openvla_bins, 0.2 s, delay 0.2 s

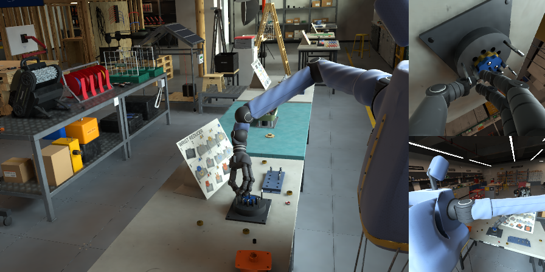R 159 243 1649, -1 93 -36, 70 -25 -67, 0, tips 0 -12 177, 15 14 179, -15 8 177. Base. Camera 871, -5 -94 -33

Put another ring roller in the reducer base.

128 131 129 128 128 128 0 128 133 125 128 124 126 128 123 126 128 128 128
